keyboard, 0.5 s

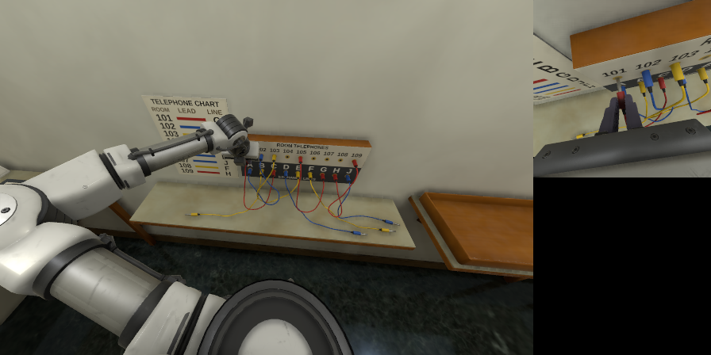R -74 424 505, 6 85 52, 99 -1 -11, 12. Base. Camera 689, 0 71 70, 100 0 0

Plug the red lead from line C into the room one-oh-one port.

> d1 w6 x12
